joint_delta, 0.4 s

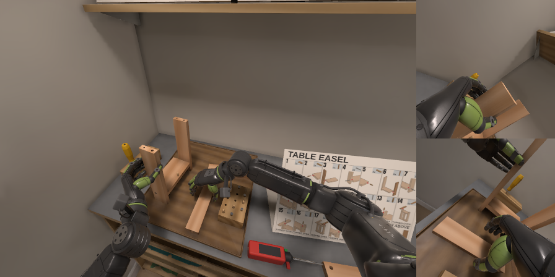R joints 47 39 -59 99 67 -57 -11, 477 -87 61, -2 6 -100, 52 85 4, 70, tips 15 6 124, 21 90 125, 4 91 125, -12 92 122, -28 90 109. L joints 14 23 -43 119 134 55 -26, 523 81 226, 80 -61 0, -61 -80 0, 53, tips 15 -13 124, 21 -80 125, 4 -81 125, -12 -82 122, -27 -76 109. Torso joints 449. Base. Head -13 38. Camera 106 -19 631, 77 -17 -61, -22 -98 0

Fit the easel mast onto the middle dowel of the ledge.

R494496497490494510492483t500508499i500493500m500494500r500494500l500498501 L501500500499502499501485t504448480i499531492m500518496r500507499l500500500 B500500500
